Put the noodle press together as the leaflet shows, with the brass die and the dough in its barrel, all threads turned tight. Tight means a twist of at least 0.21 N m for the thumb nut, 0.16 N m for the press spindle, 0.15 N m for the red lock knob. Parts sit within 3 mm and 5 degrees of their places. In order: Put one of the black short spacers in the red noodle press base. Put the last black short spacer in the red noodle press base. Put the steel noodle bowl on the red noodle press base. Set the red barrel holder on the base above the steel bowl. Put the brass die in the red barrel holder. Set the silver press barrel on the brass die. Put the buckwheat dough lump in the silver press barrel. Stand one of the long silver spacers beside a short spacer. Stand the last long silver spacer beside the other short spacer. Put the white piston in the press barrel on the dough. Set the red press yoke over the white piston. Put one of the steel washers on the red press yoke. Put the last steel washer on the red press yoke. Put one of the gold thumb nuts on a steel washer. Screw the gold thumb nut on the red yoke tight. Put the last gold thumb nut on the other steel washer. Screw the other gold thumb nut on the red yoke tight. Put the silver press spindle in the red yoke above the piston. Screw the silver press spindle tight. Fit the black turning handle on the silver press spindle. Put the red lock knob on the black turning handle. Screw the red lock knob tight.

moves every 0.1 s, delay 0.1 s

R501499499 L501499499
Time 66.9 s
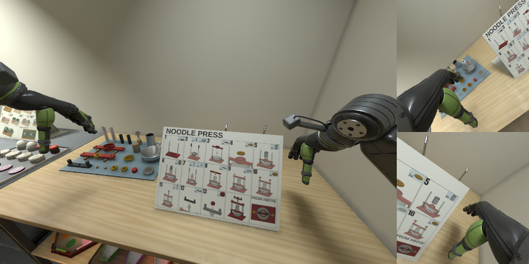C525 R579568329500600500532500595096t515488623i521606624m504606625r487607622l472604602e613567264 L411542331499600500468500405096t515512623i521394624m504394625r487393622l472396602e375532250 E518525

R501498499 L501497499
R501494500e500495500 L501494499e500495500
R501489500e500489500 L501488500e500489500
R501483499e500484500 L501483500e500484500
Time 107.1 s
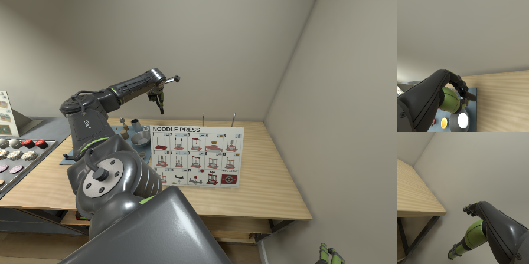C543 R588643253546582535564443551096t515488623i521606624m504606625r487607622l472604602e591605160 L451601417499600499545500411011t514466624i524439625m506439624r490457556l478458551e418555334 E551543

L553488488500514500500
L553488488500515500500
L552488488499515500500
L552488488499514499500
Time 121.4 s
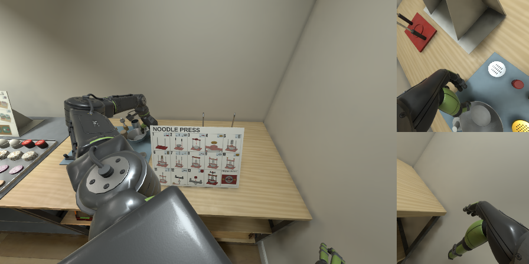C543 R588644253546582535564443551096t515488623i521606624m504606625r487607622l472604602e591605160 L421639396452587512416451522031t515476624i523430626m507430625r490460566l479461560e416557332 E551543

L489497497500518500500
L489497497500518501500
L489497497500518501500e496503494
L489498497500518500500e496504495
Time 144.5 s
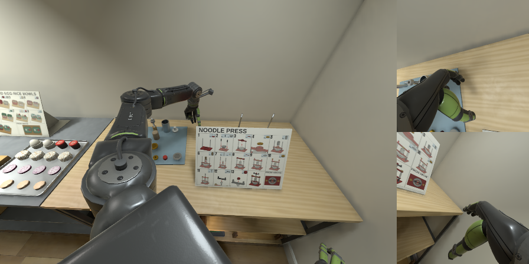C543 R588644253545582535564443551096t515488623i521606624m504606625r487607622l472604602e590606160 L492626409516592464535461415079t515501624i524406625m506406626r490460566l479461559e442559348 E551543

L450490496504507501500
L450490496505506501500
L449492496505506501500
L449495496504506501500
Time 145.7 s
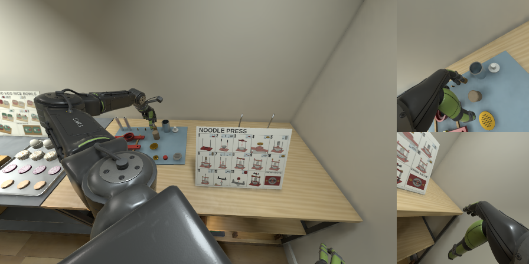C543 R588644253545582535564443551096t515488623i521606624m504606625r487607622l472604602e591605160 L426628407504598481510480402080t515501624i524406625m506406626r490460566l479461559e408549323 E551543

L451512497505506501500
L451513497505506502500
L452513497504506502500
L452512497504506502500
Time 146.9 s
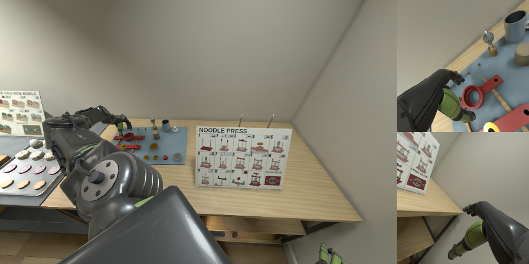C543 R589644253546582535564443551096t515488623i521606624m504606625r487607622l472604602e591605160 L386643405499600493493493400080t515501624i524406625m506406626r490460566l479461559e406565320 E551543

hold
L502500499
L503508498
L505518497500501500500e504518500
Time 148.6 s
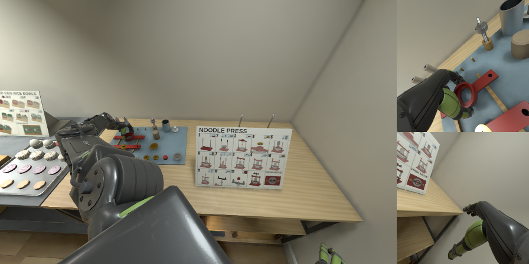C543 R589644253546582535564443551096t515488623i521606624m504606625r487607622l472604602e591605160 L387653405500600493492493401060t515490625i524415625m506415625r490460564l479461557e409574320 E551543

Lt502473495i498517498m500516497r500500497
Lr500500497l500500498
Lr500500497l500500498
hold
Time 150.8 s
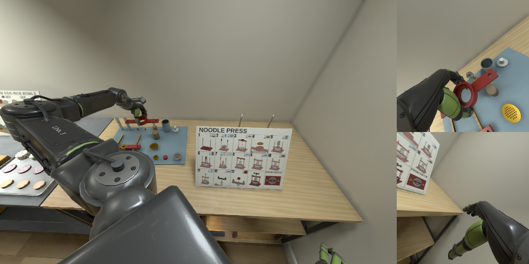C543 R589644253546582535564443551096t515488623i521606624m504606625r487607622l472604602e591605160 L421616406500600493492493401058t515490624i524417625m506417625r490457556l478458551e402548315 E551543

L549474499e505500508
L549476498
L551478497
L551481495
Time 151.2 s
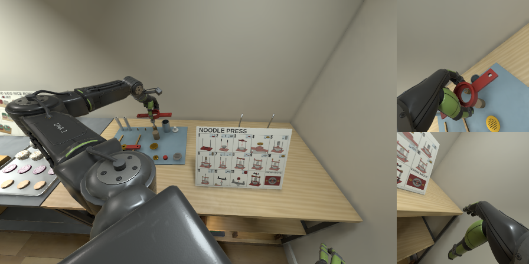C543 R589644253546582535564443551096t515488623i521606624m504606625r487607622l472604602e591606160 L442606406499600493492493401058t516490625i524417625m506417625r490457556l478458551e405548319 E551543

L552483493
L552484492
L552485492
L552485492
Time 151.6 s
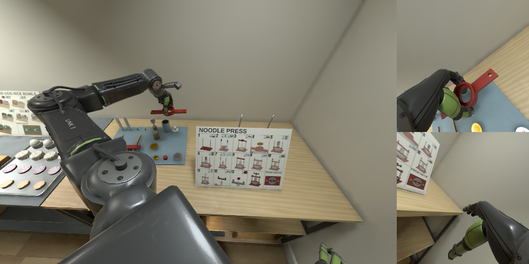C543 R588644253546582535564443551096t515488623i521606624m504606625r487607622l472604602e591605160 L464599403499600493492493401058t516490625i524417625m506417625r490457556l478458551e412549328 E551543

L553485492
L553485492
L552486492500501500500
L551486492
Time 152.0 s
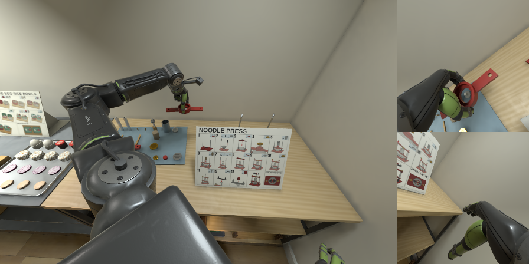C543 R588644253546582535564443551096t515488623i521606624m504606625r487607622l472604602e591606160 L487593400499600493492493401058t516490625i524417625m506417625r490457556l478458551e424552338 E551543

L552486492
L552488493
L553490493
L553492494e546500518
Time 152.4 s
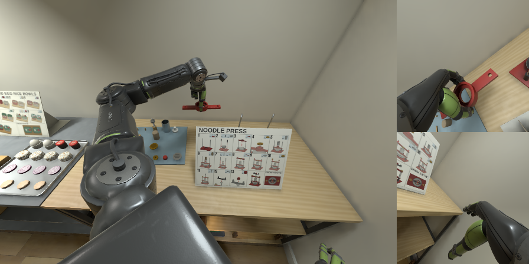C543 R588644253545582535564443551096t515488623i521606624m504606625r487607622l472604602e590606160 L510588397499600493492493401058t516490625i524417625m506417625r490457556l478458551e442556348 E551543

L553494495
L552495496t501471495
L553499496
L553501496
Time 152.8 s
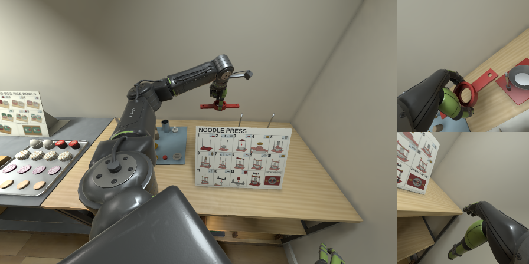C543 R588644253545582535564443551096t515488623i521606624m504606625r487607622l472604602e590606160 L533586396499600493492493401058t515490625i524417625m506417625r490457556l478458551e463555353 E551543

L553501497
L552501497
L553501497
L553501497
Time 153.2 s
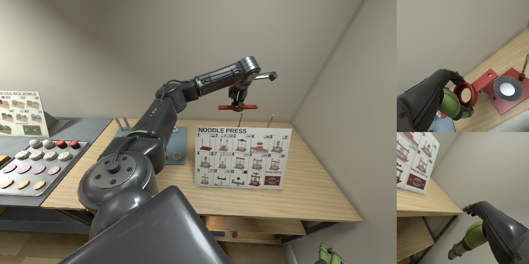C543 R588644253545582535564443551096t515488623i521606624m504606625r487607622l472604602e590606160 L556588395499600492492492401058t515490625i524417625m506417625r490457556l478458551e486555351 E551543

L550501498
L546503498
R499499499 L532507498
L516510498
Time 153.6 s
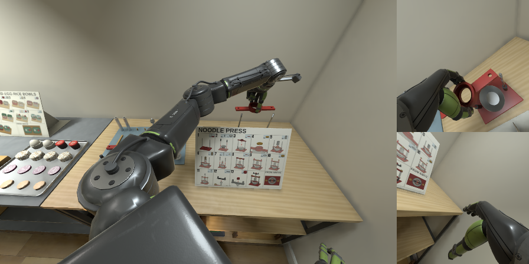C543 R588644253545582535564443551096t515488623i521606624m504606625r487607622l472604602e589606160 L578591394499600492492492401058t515490625i524417625m506417625r490457556l478458551e506554343 E551543

L504508500
L500502500
Le502496500
hold
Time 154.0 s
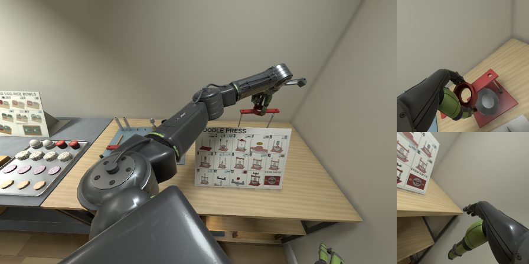C543 R588644253545582535564443551096t515488623i521606624m504606625r487607622l472604602e590606160 L580593394499600493492493401058t515490625i524417625m506417625r490457556l478458551e508554342 E551543

hold
hold
hold
L498499499
L497499499
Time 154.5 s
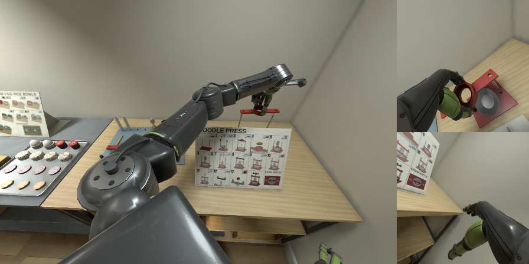C543 R588644253545582535564443551096t515488623i521606624m504606625r487607622l472604602e590606160 L580593394499600493492493401058t515490625i524417625m506417625r490457556l478458551e508554343 E551543

hold
hold
L499498499
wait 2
Re501500500 Le501492500
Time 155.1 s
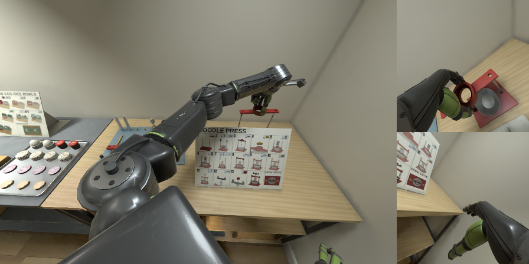C543 R588644253545582535564443551096t515488623i521606624m504606625r487607622l472604602e590606160 L580594395499600493492493401058t515490625i524417625m506417625r490457556l478458551e507554343 E551543

Le500487500
Re500498501 Le500486500
Le501485499
Le501486498
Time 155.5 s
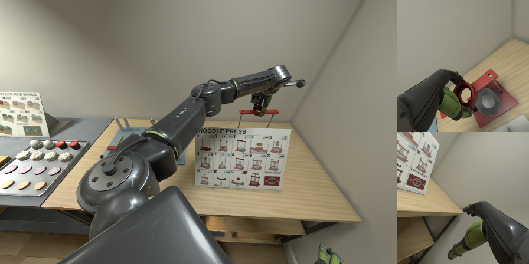C543 R588645253545582535564443551096t515488623i521606624m504606625r487607622l472604602e590606160 L580594395499600493492493401058t515490625i524417625m506417625r490457556l478458551e506549343 E551543

Le503487498
Le503486497
L499497499e502485496
Le503491497
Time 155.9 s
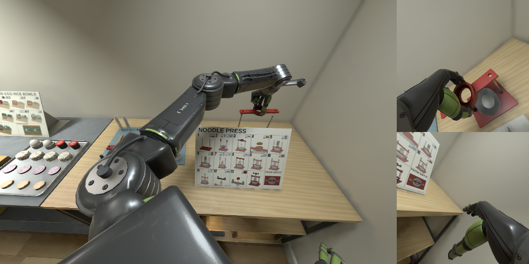C543 R588644253545582535564443551096t515488623i521606624m504606625r487607622l472604602e590606160 L580593395499600493492493401058t515490625i524417625m506417625r490457556l478458551e507542342 E551543

hold
hold
hold
L498502500499500501500
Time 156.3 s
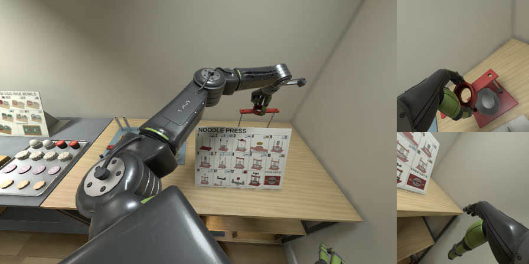C543 R588644253545582535564443551096t515488623i521606624m504606625r487607622l472604602e590606160 L580593395499600493492493401058t515490625i524417625m506417625r490457556l478458551e507541342 E551543

L498504500497500501500
L499503499
L499499499
hold
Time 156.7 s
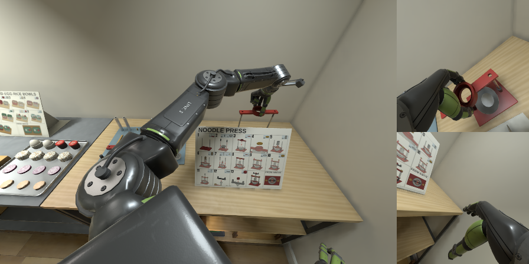C543 R588644253545582535564443551096t515488623i521606624m504606625r487607622l472604602e590606160 L579595395498599490492490401058t515490625i524417625m506417625r490457556l478458551e508542342 E551543

hold
Li497514498m501512498
hold
L499500499500500501500
L499503499
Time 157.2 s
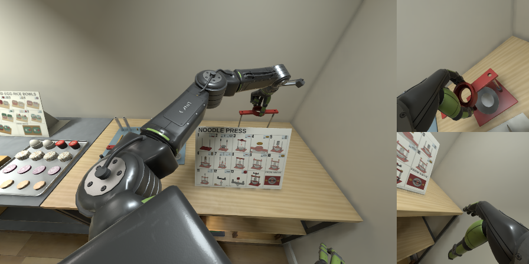C543 R588644253545582535564443551096t515488623i521606624m504606625r487607622l472604602e590606160 L579595395498599490492490401058t515490625i523417625m506417625r490457556l478458551e508543342 E551543

L500504498
L499503499
L499503499
L498503499
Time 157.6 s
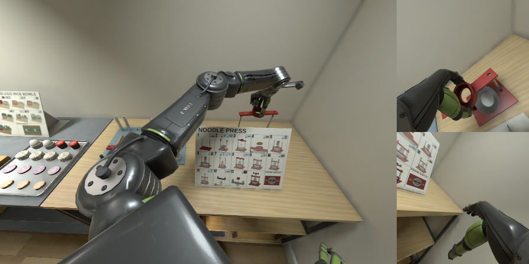C543 R588644253545582535564443551096t515488623i521606624m504606625r487607622l472604602e590606160 L579597395497599490492490401058t515490625i523417625m506417625r490457556l478458551e509544342 E551543

L499503499
L499503499
L499503499
L499503499
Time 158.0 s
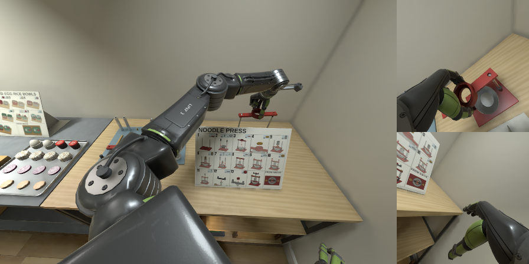C543 R588644253545582535564443551096t515488623i521606624m504606625r487607622l472604602e590606160 L579599395497599490492490401058t515490625i523417625m506417625r490457556l478458551e508545342 E551543

L499502499
L499502500
L498501499
hold
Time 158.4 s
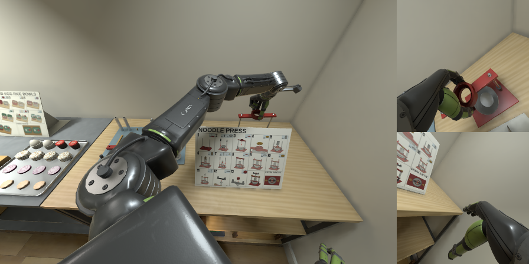C543 R588644253545582535564443551096t515488623i521606624m504606625r487607622l472604602e590606160 L579601395497599490492490401058t515490625i523417625m506417625r490457556l478458551e509546342 E551543

L498499498
L500500497
hold
L501499499
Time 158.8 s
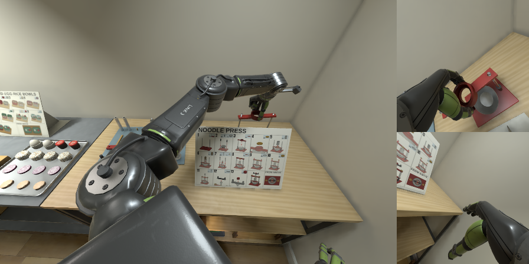C543 R588644253545582535564443551096t515488623i521606624m504606625r487607622l472604602e590606160 L579602395497599490492490401058t515490625i523417625m506417625r490457556l478458551e508546342 E551543

L500499501
L499500500
L498500499
L498502499
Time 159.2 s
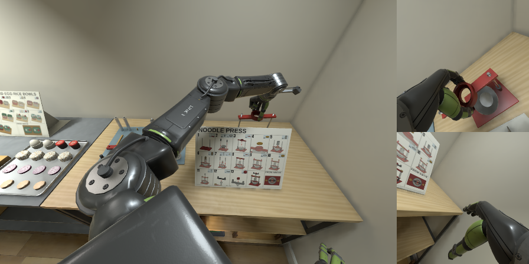C543 R588644253545582535564443551096t515488623i521606624m504606625r487607622l472604602e590606160 L579602395497599490492490401058t515490625i523417625m506417625r490457556l478458551e509546342 E551543

hold
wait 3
L499499499
L499499498
L500499497
